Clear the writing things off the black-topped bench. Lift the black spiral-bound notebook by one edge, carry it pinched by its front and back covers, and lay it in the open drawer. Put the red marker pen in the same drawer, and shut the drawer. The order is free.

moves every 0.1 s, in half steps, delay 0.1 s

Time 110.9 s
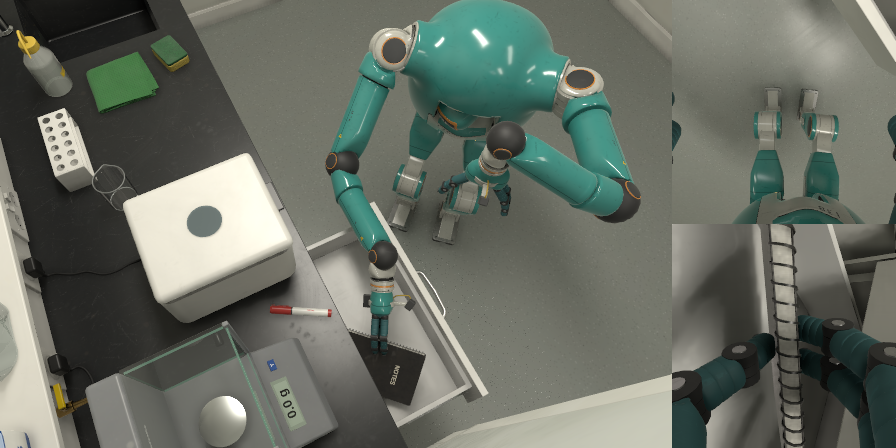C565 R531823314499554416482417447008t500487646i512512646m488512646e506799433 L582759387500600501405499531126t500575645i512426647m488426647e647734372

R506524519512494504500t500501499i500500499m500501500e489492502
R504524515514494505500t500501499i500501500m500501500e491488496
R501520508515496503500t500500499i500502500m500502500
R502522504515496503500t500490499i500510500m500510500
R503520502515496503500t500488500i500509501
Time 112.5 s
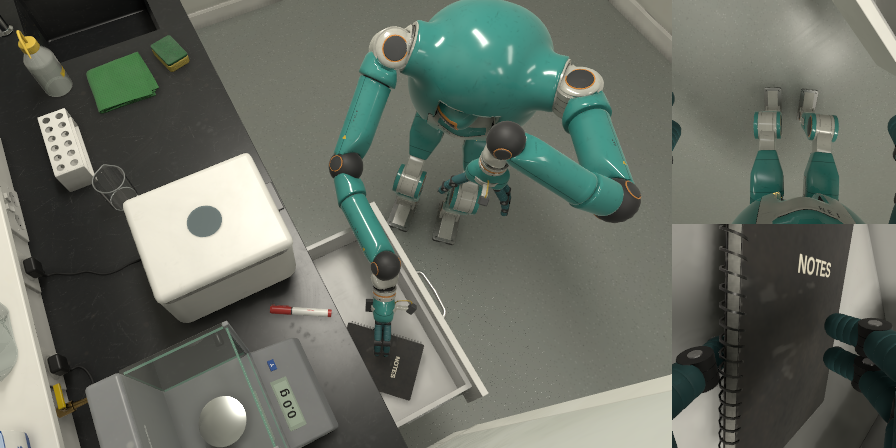C565 R534838319499576435494435424054t500461645i512533647m488533646e508793428 L582759388500600501405499531126t500575645i512426647m488426647e647734372

R500504500t500505500
R500508500t500505500
R500510500
R500510500
R500508500
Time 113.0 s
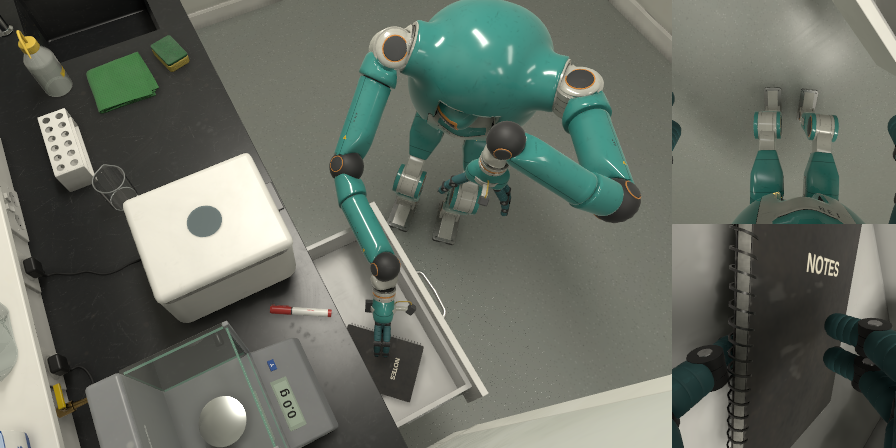C565 R533839319499576435494435424049t500467645i512533647m488533646e509793428 L582759388500600501405499531126t500575645i512426647m488426647e647734372

R500508500
R502508501
R502510501
R500510500t500500501
R500508500
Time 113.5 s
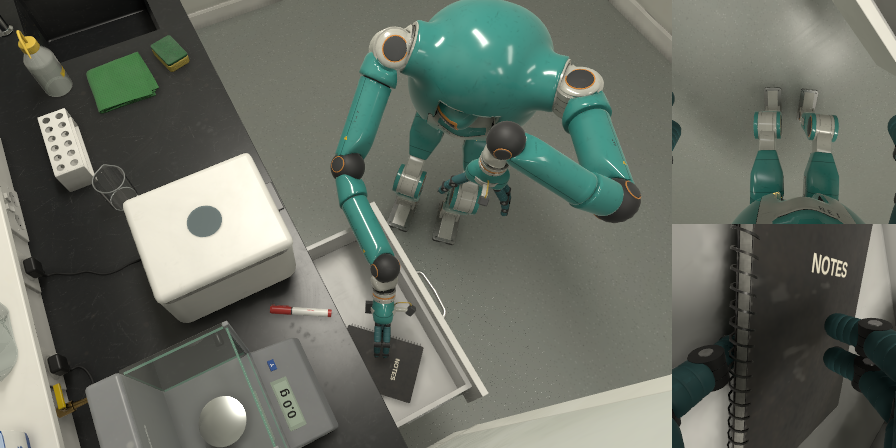C565 R534842319499576435494435424048t500467645i512533647m488533646e510794428 L582759388500600501405499531126t500575645i512426647m488426647e647734372

R500508500
R500512500t500498500
R500500500
Rt500495500
hold
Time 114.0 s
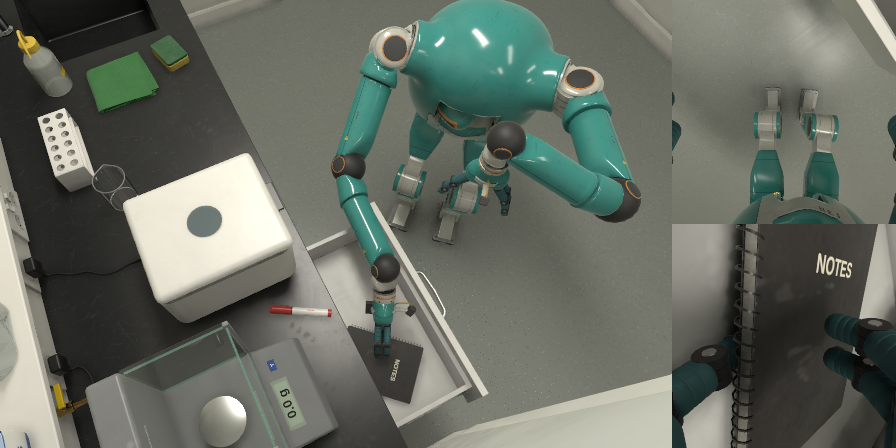C565 R534842319499576435494435424047t500469645i512533647m488533646e510794428 L582759388500600501405499531126t500575645i512426647m488426647e647734372

Rt500496500
Rt500496501
Rt500496501
R499502502t500494501i500502500m500502500
R500500507505500503500t500493501
R501500516510500507500i500502500
R501500526t500493500
R503502534t500493500
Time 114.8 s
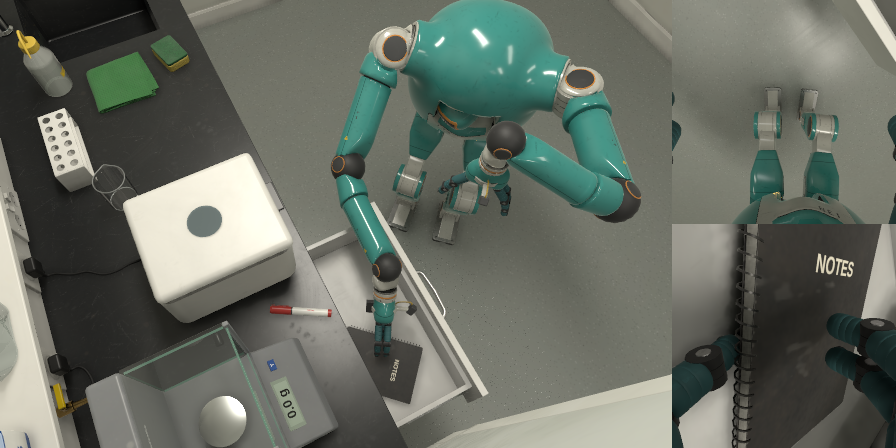C565 R534842321497578438495438422052t500465646i512534647m488534646e510794428 L582759388500600501405499531126t500575645i512426647m488426647e647734372

R503502541
R504496540
R505476528503500500500
R506454516506500499500
R505436511506498499500t500502500
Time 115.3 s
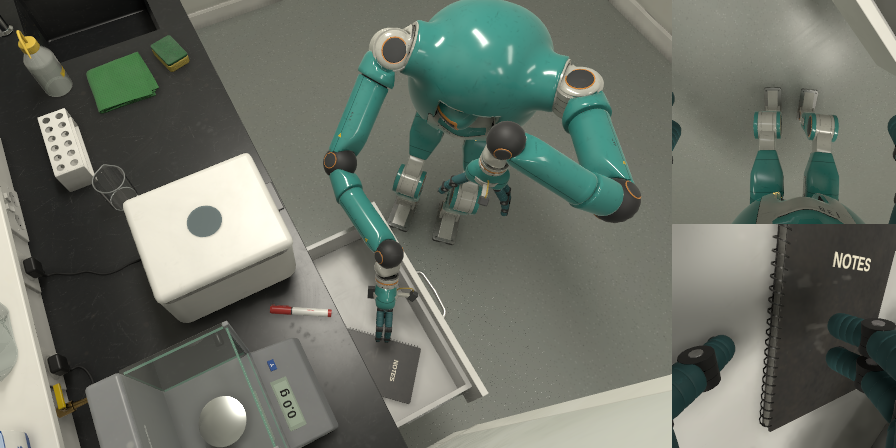C565 R535840330497579439495439421058t500459646i512535646m488534646e504798433 L582759388500600501405499531126t500575645i512426647m488426647e648734372

R506434512506498499500t500505500
R505444511504500501500
R504458508504500501500
R502478504
hold
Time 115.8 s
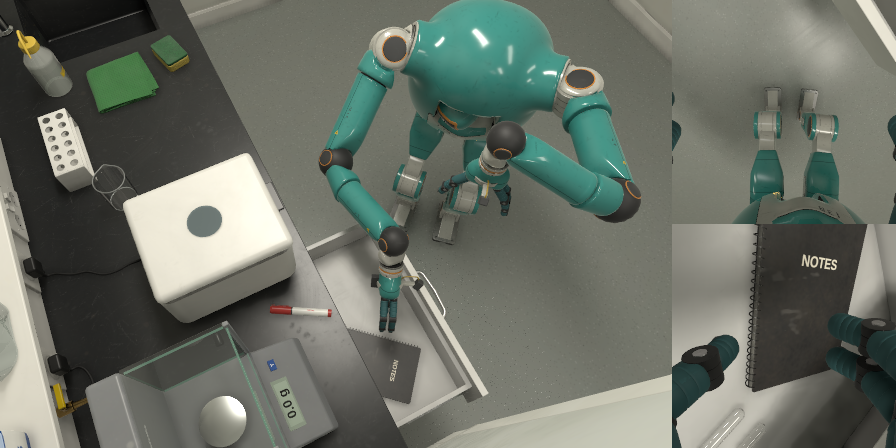C565 R536825334497582443496443418054t500463646i512535646m488534646e502792431 L582759388500600501405499531126t500575645i512426647m488426647e647734372

hold
hold
Rt500498501i500502501m500503501
Rt500489503i500512503m500512503
Rt500475503i500523503m500521503
Rt500470500i500533499m500532500
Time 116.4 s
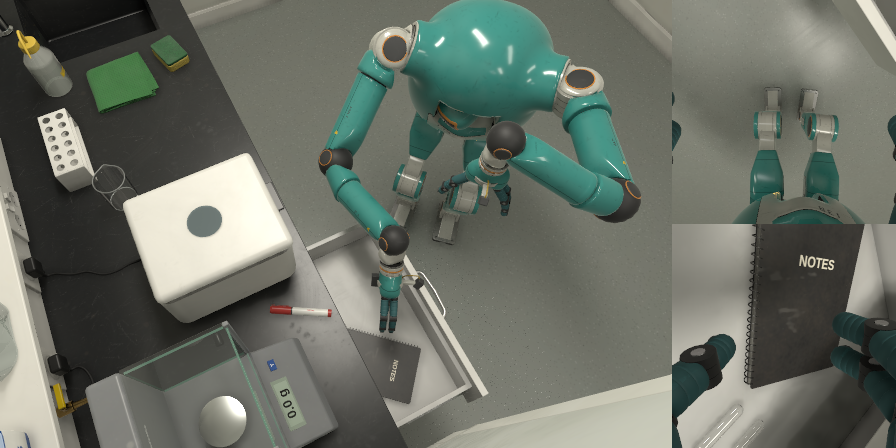C565 R536824333497582443496443418066t500457648i512541649m488541648e502792431 L582759388500600501405499531126t500575645i512426647m488426647e647734372

Rt500471497i500525498m500529498
Rt500484497i500518497m500520497
Rt500492498i500509498
Rt500497499
Rt500498499
